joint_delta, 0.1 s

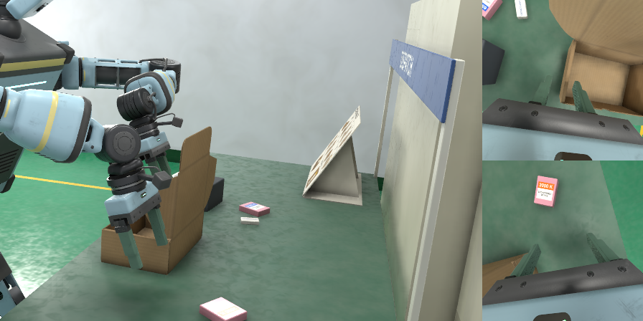R joints 131 47 -119 96 -94 56 -123, 599 -281 116, 33 5 -94, -10 -99 -9, 90. L joints 118 34 -99 122 61 -82 90, 484 112 128, 44 0 -90, -3 -100 -1, 41. Torso joints 417. Base. Camera 962 -1236 552, -20 95 -24, 97 23 9

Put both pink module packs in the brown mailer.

R483486490456492490421500 L502568507472531532411539 T503 B500500500
